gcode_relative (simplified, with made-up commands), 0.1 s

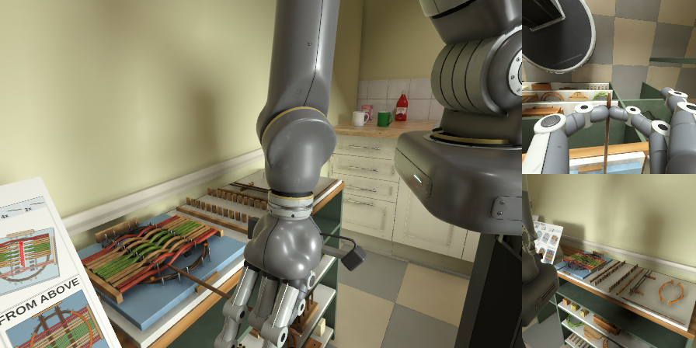R 356 199 51, 5 13 -99, 40 91 14, 0, tips 0 -13 158, 30 94 176, 0 9 161, -30 95 176. Base. Camera 309 518 390, 20 -93 -31, -98 -20 -4

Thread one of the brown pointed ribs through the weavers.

G91 G1 X3.8 Y-1.8 Z-0.8 A0.0 B0.0 C0.0 S0.5
